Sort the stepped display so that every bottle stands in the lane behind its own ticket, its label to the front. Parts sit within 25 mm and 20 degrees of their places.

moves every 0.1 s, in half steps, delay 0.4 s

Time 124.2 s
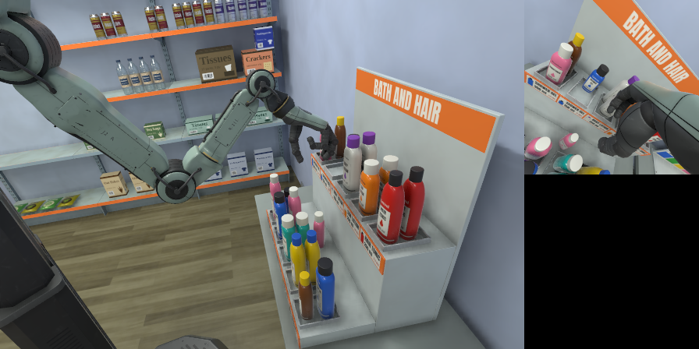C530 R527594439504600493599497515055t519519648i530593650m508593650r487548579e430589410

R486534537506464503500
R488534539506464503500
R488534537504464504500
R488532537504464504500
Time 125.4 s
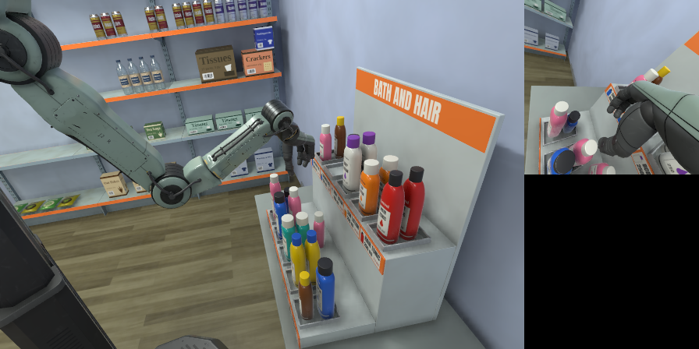C530 R517617465497600503554499584055t519519648i530593650m508593650r487548579e431589409

R486540535501464506500
R489542533501464506500
R489546531502464504500
R489548529500466504500
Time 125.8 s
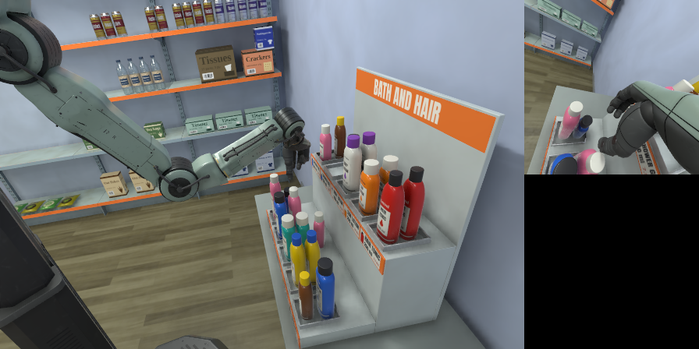C530 R514625473493600503529499596055t519519648i530593650m508593650r487548579e436585412

R489550525500468504500
R490548517500476502500
R493538509500488502500
R498524504
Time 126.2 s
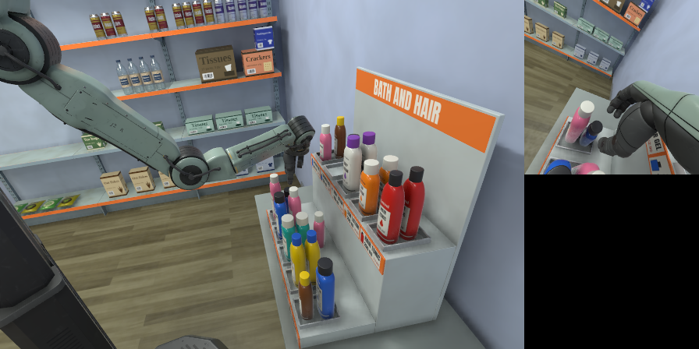C530 R511635480488599500501500600055t519519648i530593650m508593650r487548579e444578418

R500510500
R498502498502500498500
hold
R500500500500500500500
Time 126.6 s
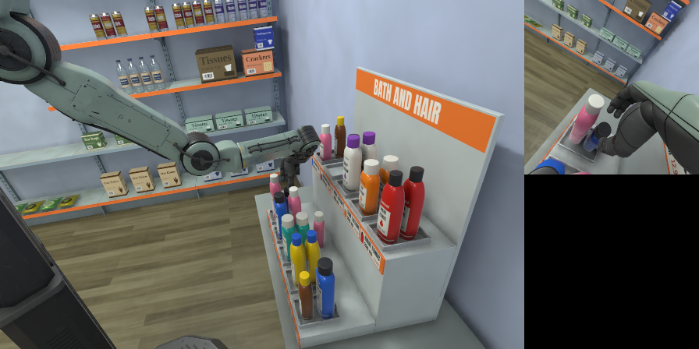C530 R509644483486599498486500599055t519519648i530593650m508593650r487548579e450573421

hold
hold
R502512500t500503500i500497500m500497500
R502526500t500507500i500494500m500494500
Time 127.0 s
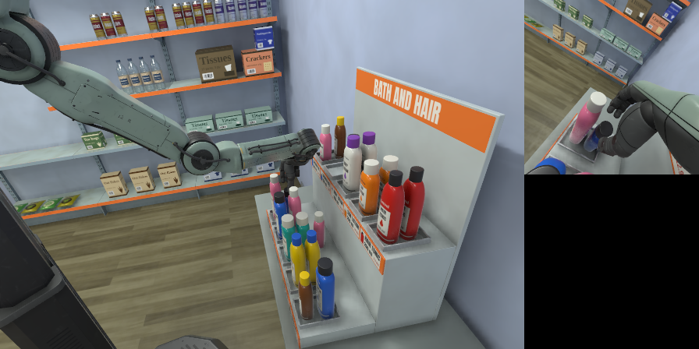C530 R509645483486599499486499599055t519519648i530593650m508593650r487548579e449574421

R500532500t500510500i500491500m500491500
R500528500t500511500i500489500m500489500
R500520500t500510500i500489500m500489500
R500510500t500509500i500493500m500495500
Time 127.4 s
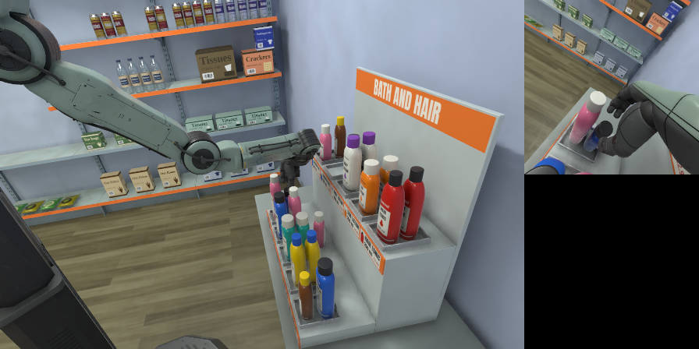C530 R510647483486599498486500599052t519520648i530592650m508591650r487548579e450572422

Rt500499500i500499500m500500499
Rt501512497i499494498m500495498r500500499
R500504500t503526491i498487496m499487495r500500497
Rt504536486i498482494m499483493r500500496
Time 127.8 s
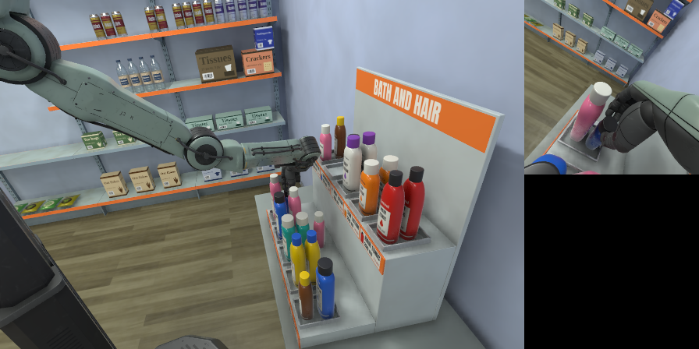C530 R510652483486599498486500599029t519531649i531580650m508579650r487548579e452571422

Rt504534487
Rt504534487i498480494m499482493r500500497
R498500500r500500497
R498492500r500500497
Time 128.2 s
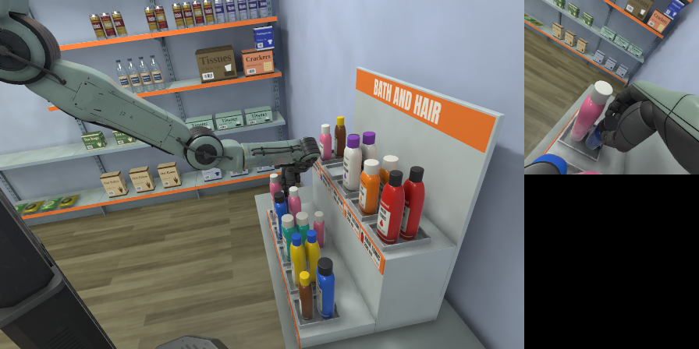C530 R510653483486599498486500599026t520533648i531579650m508578649r487548577e452570422

R500482500i497482494m500484493r500501497
R502468500500502500500t503532488m500484494r500501497
R504458498500506500500t503531489i497483494m500485494r500501497
R507454495500514500500t503530489r500501497
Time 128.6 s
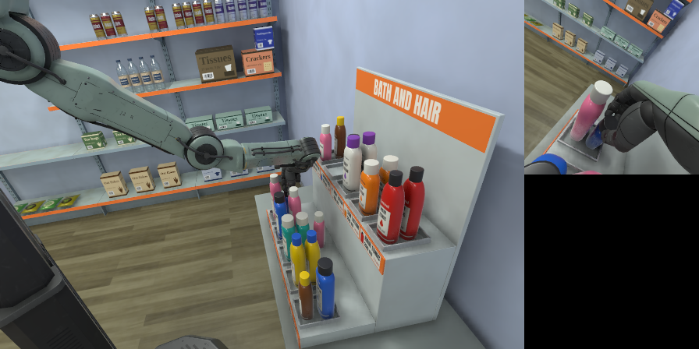C530 R510652483486599498486500599025t520534648i532578650m508577649r487548573e451571422

R509454493500524500500t503529490i497484495m499486494
R511458491500532500500r500502499
R513460489500536500500
R513462489500536500500
